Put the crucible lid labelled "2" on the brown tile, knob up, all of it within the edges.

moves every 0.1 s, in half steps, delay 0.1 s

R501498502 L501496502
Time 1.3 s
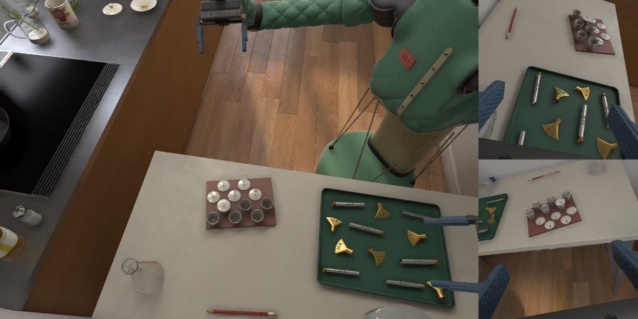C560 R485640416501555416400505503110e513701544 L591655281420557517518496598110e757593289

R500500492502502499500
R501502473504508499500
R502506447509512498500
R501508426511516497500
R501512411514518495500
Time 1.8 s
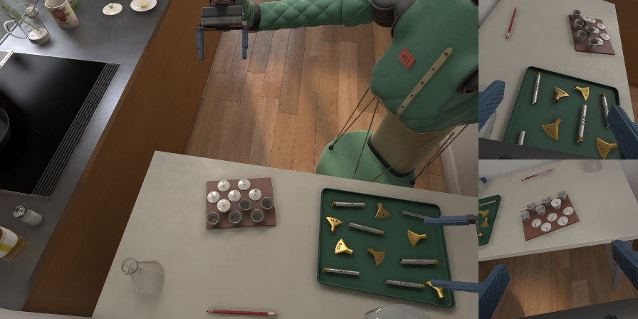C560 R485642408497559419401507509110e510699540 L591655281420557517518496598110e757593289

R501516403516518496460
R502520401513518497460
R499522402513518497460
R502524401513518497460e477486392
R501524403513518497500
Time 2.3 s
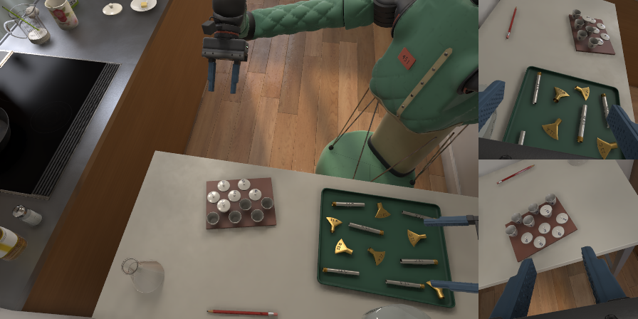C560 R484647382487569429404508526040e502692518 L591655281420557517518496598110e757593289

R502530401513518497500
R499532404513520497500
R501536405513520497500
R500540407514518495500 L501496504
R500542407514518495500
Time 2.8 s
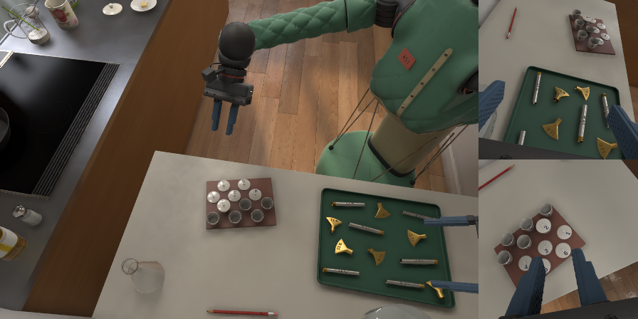C560 R484657356478578441410507542030e498688492 L591655281420557517518496598110e757593289

R502548409513518497500
R502552416513518497500
R500556421513518497500
R499558427513518497500
R500556440513518497500e519506422
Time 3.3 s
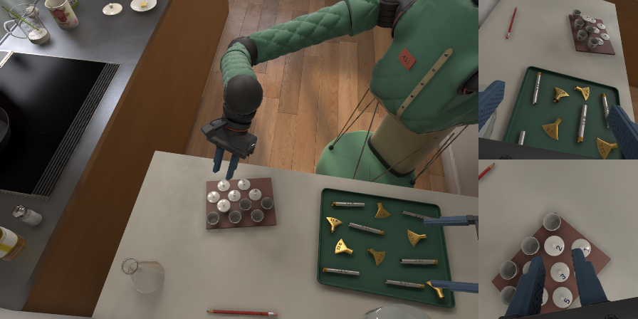C560 R484671333473585455418503557030e500685469 L591655281420557517518496598110e757592290

R499548456511516497500
R501538471509512498500
R500522485504508499500
R501506496
hold
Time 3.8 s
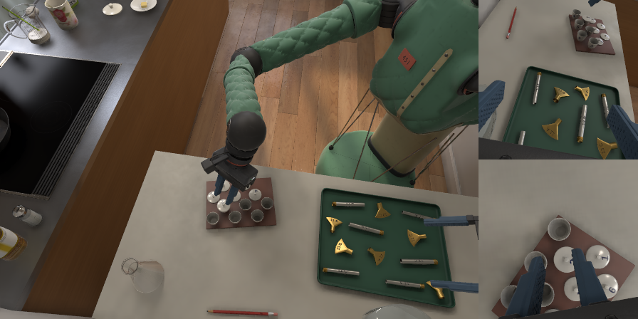C560 R483681323470589466425500566030e503686456 L591655281420557517518496598110e757592290

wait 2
R501498502
hold
R503496505
R503494505
R501494504
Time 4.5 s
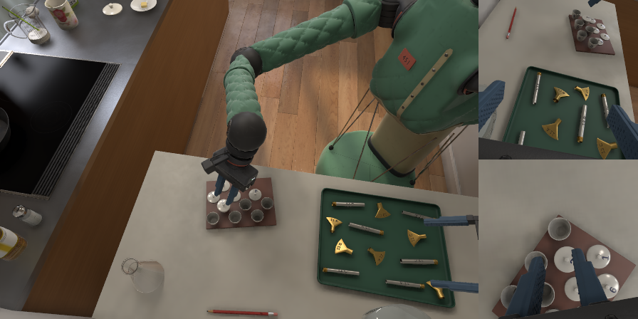C560 R484681323470589465425500566030e503686456 L591655281420557517518496598110e757592290

hold
hold
R495516503
R491534502
R489544501
R494542500
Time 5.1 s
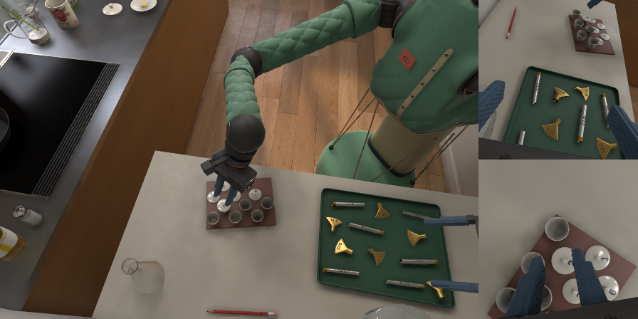C560 R483685324470589466425500566030e503687457 L591655281420557517518496598110e757592290

R498534501
R499526502
R501518504
R501512504
R501504502
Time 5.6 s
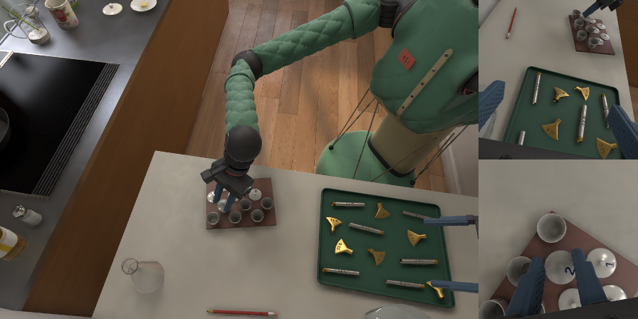C560 R482694323470589465425500566030e504692459 L591655281420557517518496598110e757592290

hold
R501498502502500501470
hold
hold
hold
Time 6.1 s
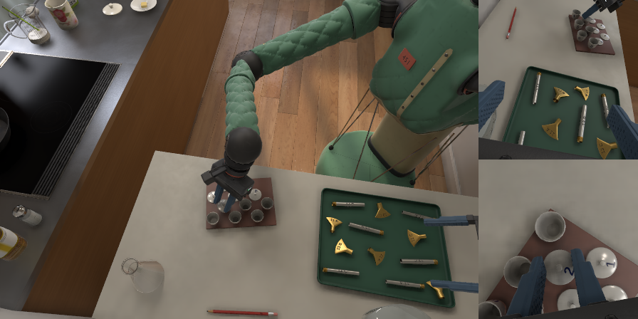C560 R482695323470589466425499566018e504692459 L591655281420557517518496598110e757592290

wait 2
R501496502
R501490502
R501484502
R501476502
R501472502
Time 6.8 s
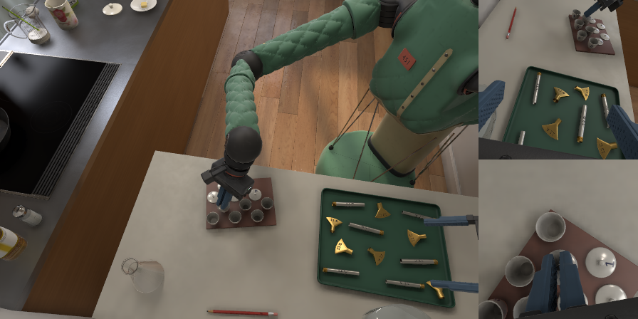C560 R482694323470589466425499566006e504691459 L591655281420557517518496598110e757592290

R501480502
R499490502
R499496502
hold
hold
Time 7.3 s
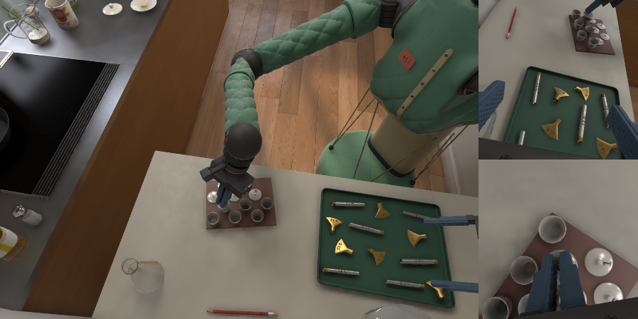C560 R482690323470589466425500566006e503690458 L591655281420557517518496598110e757592290

hold
R501494502
hold
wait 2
R517494513
R536492526e504520509
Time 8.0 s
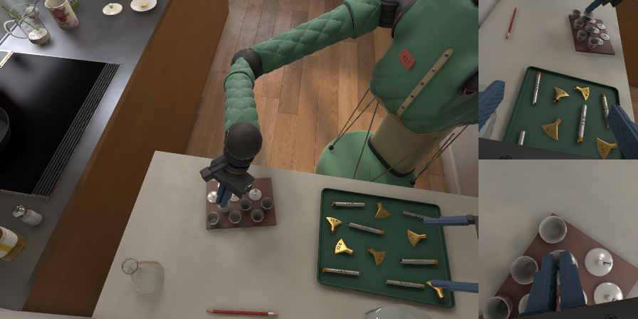C560 R482690323470589466425499566006e503689458 L591655281420557517518496598110e757592290

R556486540e502522517
R571484546498498499500
R576484549
R576488549501498498500
R571498546 L501498502
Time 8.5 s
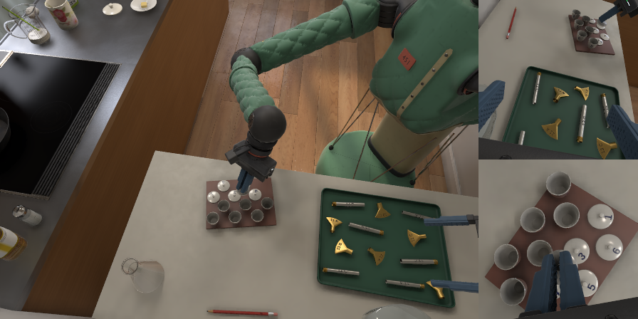C560 R498687334470589465424500565006e503693464 L591655281420557517518496598110e757592290

R562510539501498498500
R549526532
R535536524500498500500
R521540514500498500500
R510538509500498500500
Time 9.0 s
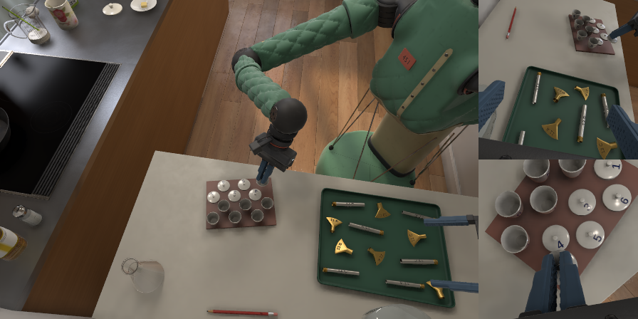C560 R511693342471589465423500564006e503699471 L591655281420557517518496598110e757592290

R505532505500498500500
R503526503500498500500
R501518502
R501512502
hold
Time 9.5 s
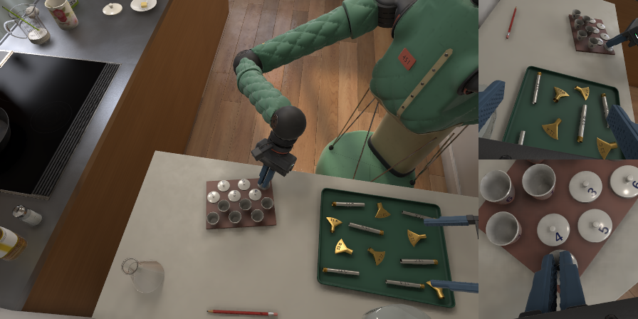C560 R511701342472589464422500563006e505703474 L591655281420557517518496598110e757592290

hold
hold
R499498502500498500524
hold
hold
hold
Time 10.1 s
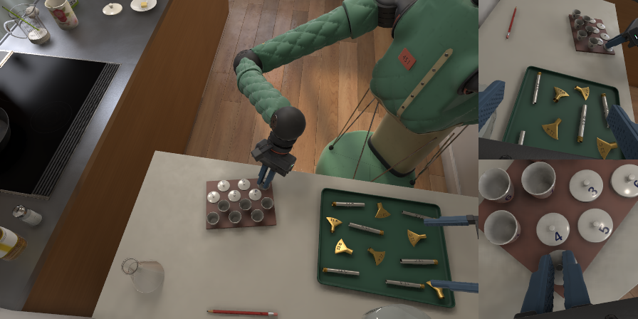C560 R511701342472589464422500562022e505704474 L591656281420557517518496598110e757592289

hold
hold
R501488502
R501474502
R505456505
R508436510
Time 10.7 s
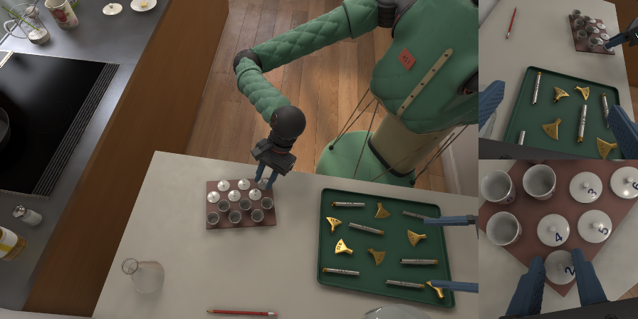C560 R511699342472589464422500562030e504703474 L591655281420557517518496598110e757592290

R512422516e480436497
R517416523e470402513
R518422526e470398519
R516438525
R512460518
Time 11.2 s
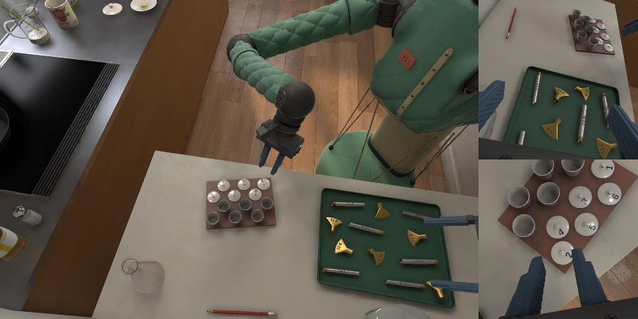C560 R514681346471589464422500562030e499684475 L591655281420557517518496598110e757592289

hold
hold
R501498502
hold
hold
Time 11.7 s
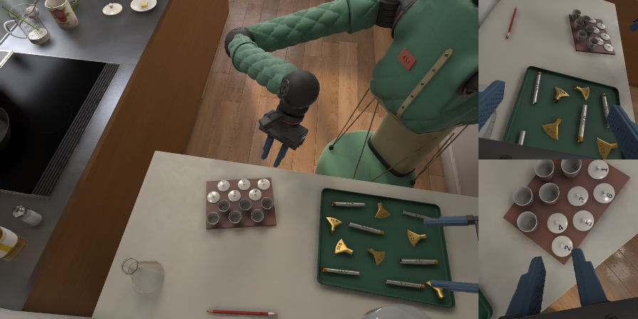C560 R516676348472589464422500562030e498681476 L591656281420557517518496598110e757592289

hold
hold
hold
hold
hold
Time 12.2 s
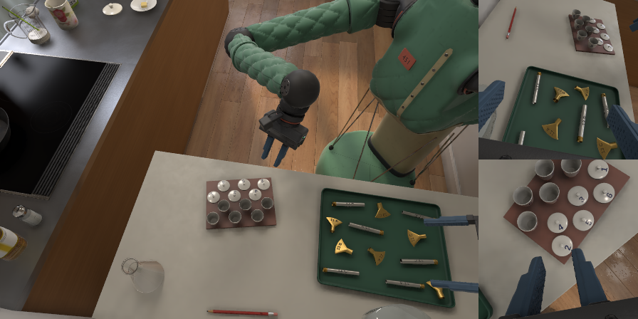C560 R516676348472589464422500562030e498681476 L591655281420557517518496598110e757592289

hold
hold
hold
hold
hold
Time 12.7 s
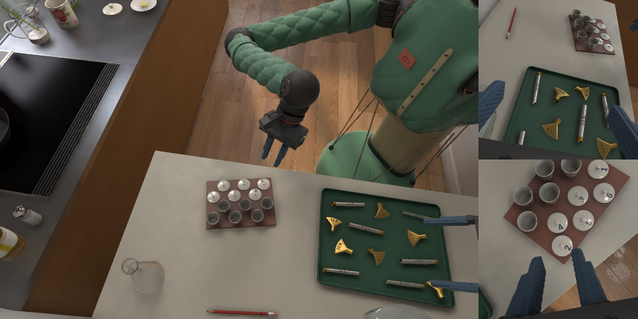C560 R516676348472589464422500562030e498681476 L591655281420557517518496598110e757592289

done
